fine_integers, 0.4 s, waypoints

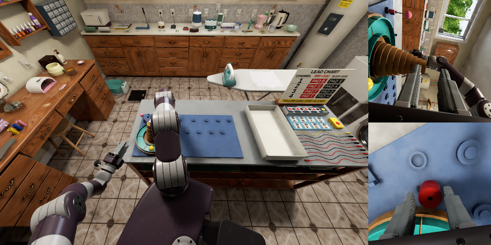R 309 -635 53, -1 0 -100, -100 -9 1, 44. L 407 -281 194, 6 -100 0, 0 0 100, 28. Base. Head -69 52. Camera -31 -74 851, 22 -57 -79, -93 -36 0
30897,-63543,5268,23188,-21146,-111,4372,40731,-28122,19384,15695,540,480,2823,0,0,0,-12073,9084

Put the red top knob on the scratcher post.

30938,-63593,4275,23185,-21169,-114,4372,40721,-28116,19393,15694,532,488,2823,2,1,1,-12048,9085
